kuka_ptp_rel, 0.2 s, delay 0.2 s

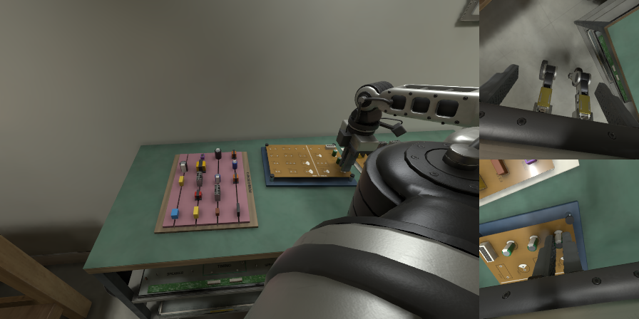R joints 84 123 -100 99 -89 75 -64, 153 -615 874, 0 0 -100, -64 77 0, 11. L joints 105 37 -91 111 -76 93 -106, 388 113 1022, 0 0 -100, 0 -100 0, 110. Torso joints 393. Base. Head -50 40. Camera 95 -65 1276, 49 -59 -64, -77 -64 0

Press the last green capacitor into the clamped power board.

R: PTP_REL {A1 -0.01, A2 0.00, A3 -0.09, A4 -0.04, A5 0.00, A6 -0.10, A7 -0.05}
R: GRIP(0.3)
